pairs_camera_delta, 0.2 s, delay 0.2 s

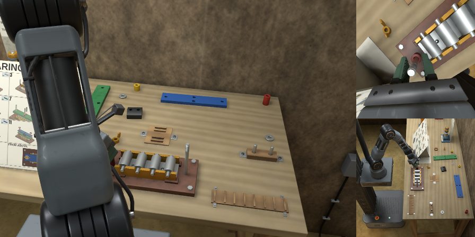R -198 91 864, 26 49 83, 79 39 -47, 31. Base. Camera 1522, 3 -80 -60

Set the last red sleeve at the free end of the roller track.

position x=+1 y=-20 z=-15 | base forward=+0 left=+0 turn_left=+0.0
